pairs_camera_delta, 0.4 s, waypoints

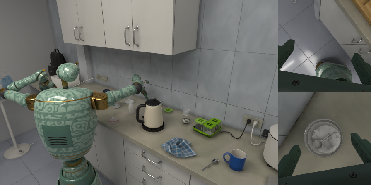R 76 40 1811, 50 80 33, 5 35 -93, 96. L -770 5 1625, 5 68 73, 100 -1 -6, 110. Base. Camera 818, -3 -93 -37

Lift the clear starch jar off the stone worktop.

R: position x=+20 y=+37 z=+16 rotation rx=+0.4 ry=+0.1 rz=-0.3 grip=+1 | L: position x=-1 y=+0 z=-1 | base forward=+0 left=+0 turn_left=+0.0
